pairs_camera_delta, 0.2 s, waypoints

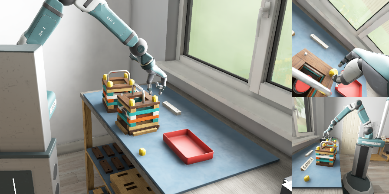R 44 -22 1403, -11 94 32, 93 -2 38, 18, tips 15 24 124, 15 70 125, 6 44 74. Base. Camera 714, 3 -92 -38

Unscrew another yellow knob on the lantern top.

position x=-1 y=+9 z=+2 rotation rx=+8.1 ry=+13.3 rz=+7.8 grip=-6 thumb thumb_x=+1 thumb_y=+6 thumb_z=-1 index index_x=+1 index_y=-6 index_z=-1 middle middle_x=+0 middle_y=+0 middle_z=-1 | base forward=+0 left=+0 turn_left=+0.0
